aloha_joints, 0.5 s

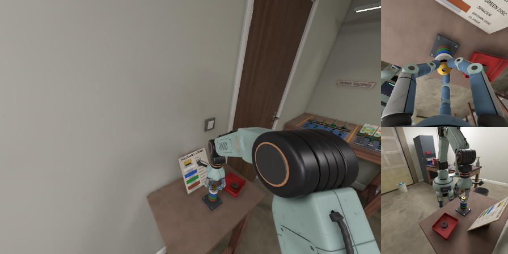R joints -6 26 95 -1 51 71, 511 51 123, 1 0 -100, 43 -90 1, 20, tips 0 -18 145, 16 5 145, -15 13 146. Torso joints 282. Base. Camera 65 204 702, 89 -6 -45, -7 -100 0
[-0.099, 0.456, 1.650, -0.020, 0.897, 1.241, 0.14, 0.000, -0.018, 0.145, 0.016, 0.005, 0.145, -0.015, 0.013, 0.146, 0.282, 0.000, 0.000, 0.000]

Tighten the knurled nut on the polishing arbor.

[-0.099, 0.449, 1.659, -0.022, 0.894, 1.322, 0.04, 0.001, 0.005, 0.132, -0.018, 0.003, 0.125, 0.007, -0.018, 0.123, 0.282, 0.000, 0.000, 0.000]
